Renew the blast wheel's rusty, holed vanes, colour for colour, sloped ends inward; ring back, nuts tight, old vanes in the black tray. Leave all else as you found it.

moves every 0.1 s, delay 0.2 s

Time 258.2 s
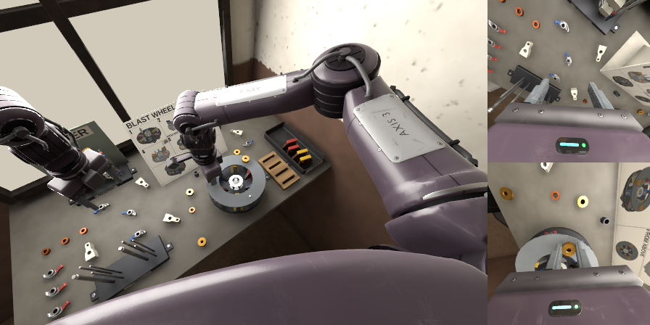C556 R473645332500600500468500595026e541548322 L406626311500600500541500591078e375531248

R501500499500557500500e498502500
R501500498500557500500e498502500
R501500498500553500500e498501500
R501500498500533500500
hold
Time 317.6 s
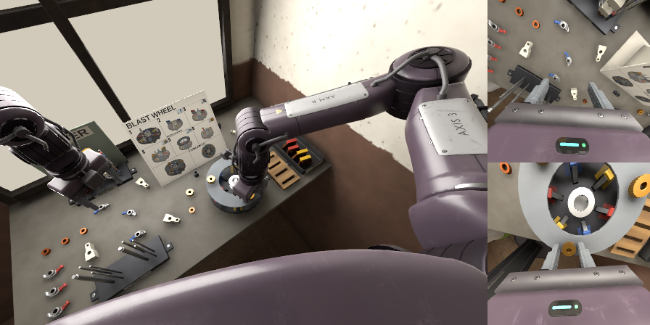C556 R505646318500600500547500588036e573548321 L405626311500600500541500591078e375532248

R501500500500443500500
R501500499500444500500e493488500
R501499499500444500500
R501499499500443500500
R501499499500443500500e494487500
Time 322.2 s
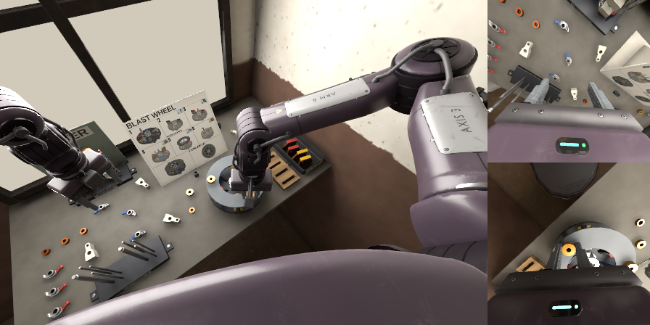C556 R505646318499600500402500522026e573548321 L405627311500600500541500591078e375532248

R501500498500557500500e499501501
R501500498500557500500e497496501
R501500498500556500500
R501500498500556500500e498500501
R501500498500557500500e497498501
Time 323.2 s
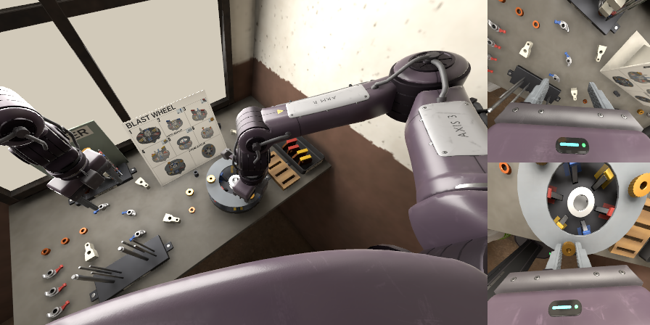C556 R505646318500600500572500569026e573550321 L406626311500600500541500591078e375531248

hold
hold
R501500499500500500510
hold
hold
hold
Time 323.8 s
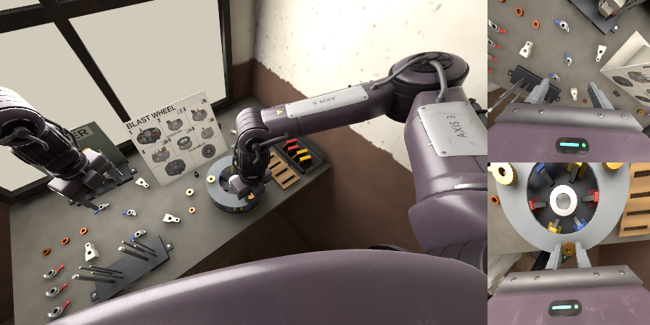C556 R505646318500600500583500556026e573550321 L405627311500600500541500591078e375532248

R501499499500495500500
R501499499500474500500
R501499499500455500500e496491501
R501499499500447500500
R501499499500445500500e494487501
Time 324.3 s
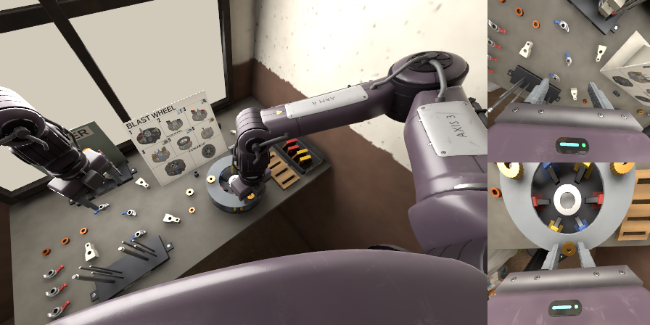C556 R505647317500600500572500569036e573550321 L405627311500600500541500591078e375532248

R501500499500445500500
R501500500500445500500
R501500500500445500500
R501499500500446501500e493487499
R502499499500446500500
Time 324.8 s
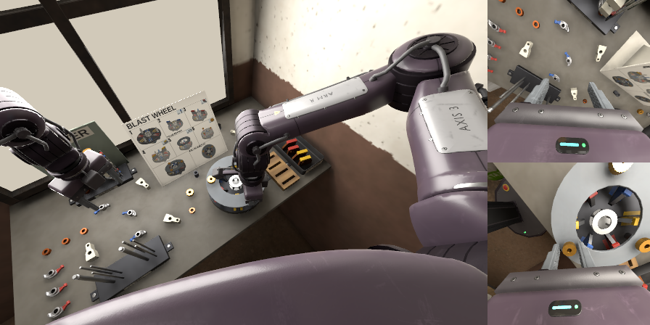C556 R505647317500600500477500597036e570544321 L406627311500600500541500591078e375532248

R501499499500445500500
R501499499500445500500e493488500
R501499499500445500500
R501500499500445500500
R501500499500445500500e490486498
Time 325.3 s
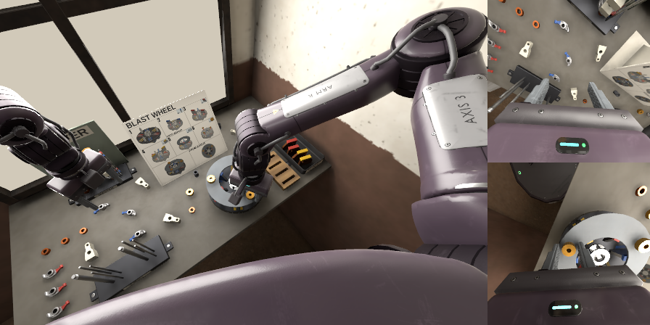C556 R505647318500600500402500519036e566535321 L406627311500600500541500591078e375532248

R501499499500445501500
R501499499500446501500e498496499
R501499499500446500500
R502500500500445500500e498501500
R501500500500445500500e498500500
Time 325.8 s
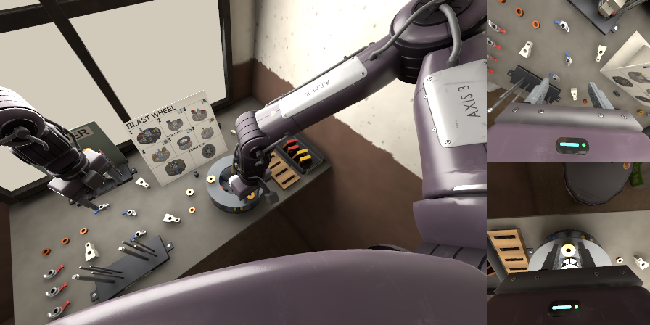C556 R505647318500600500427500432036e564530320 L406627311500600500541500591078e375532248

R501499499500446500500e501503501
R501499499500445500500
R501500499500445500500e500503501
R501499499500445500500
R502499499500445500500e501502500
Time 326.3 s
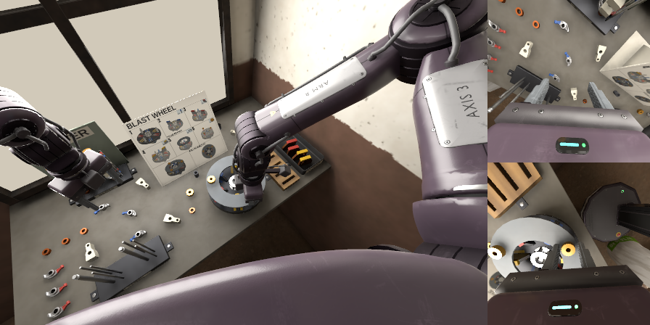C556 R505647318500600500533500406036e563530320 L406627311500600500541500591078e375532248

R501500499500445500500
R501500500500451500500e497497500
R501499500500471500500
hold
R501500499500499500500
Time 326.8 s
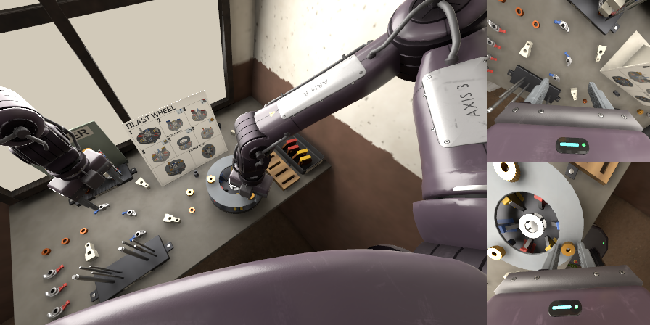C556 R505647318500600500596500473036e562529320 L406627311500600500541500591078e375532248

hold
R501499499500500500464
hold
hold
hold
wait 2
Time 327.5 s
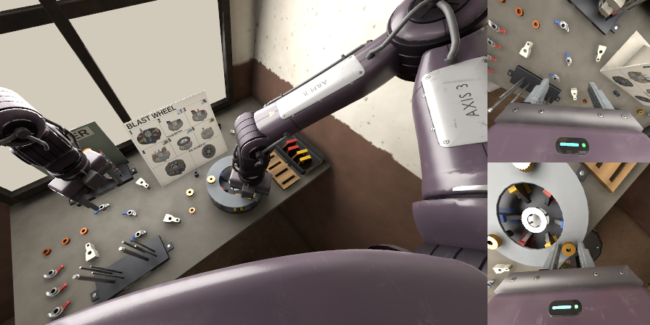C556 R505647318500600500597500476028e562529320 L406627311500600500541500591078e375532248

R501500499500506500500
R501500499500526500500
R501500499500547500500
R501500499500555500500
R502500499500556500500e509514502
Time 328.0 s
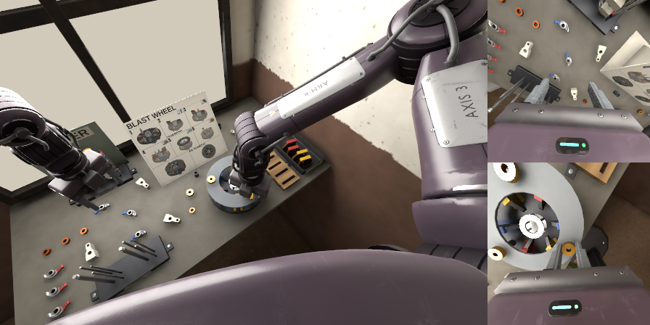C556 R505647318500600500587500451025e563530320 L406627311500600500541500591078e375532248

R502500499500557500500
R502500499500557500500
R502500499500557500500e507512501
R502500499500556500500
R502500498500556500500
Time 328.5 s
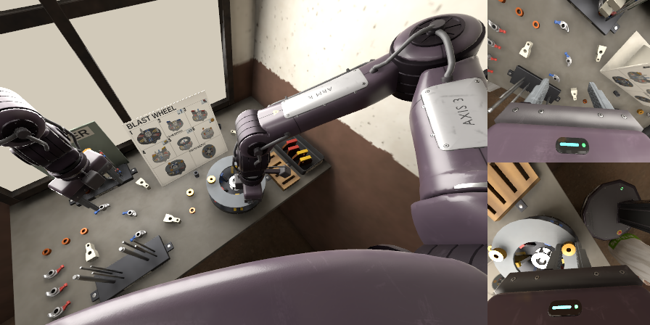C556 R505647318500600500497500400025e568539321 L406627311500600500541500591078e375532248

R502500498500557500500
R502500498500557500500e503510500
R502500498500557499500
R502500498500557499500
R501500498500556500500
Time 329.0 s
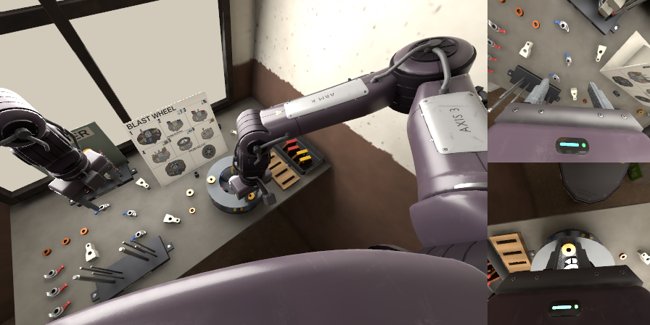C556 R505647318500600500406500466025e572546321 L406627311500600500541500591078e375532248

R501500498500556500500
R501500498500556499500e500508500 Le501500502
R501500498500557500500e497499501
R501500498500557500500e497498501
R501500498500556500500e498502501
